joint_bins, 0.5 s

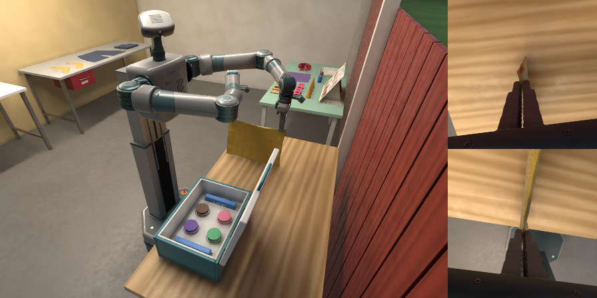R joints 85 -14 -88 104 -94 95 -67, 360 209 263, 1 0 -100, 8 -100 0, 4. L joints 94 39 -97 94 -88 85 -121, 652 230 264, 0 0 -100, 7 -100 0, 4. Torso joints 817. Base. Camera 929 -965 974, -38 72 -58, 89 46 -1

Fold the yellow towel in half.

128 128 128 128 128 128 128 6 128 128 128 128 128 128 128 3 128 128 128 128
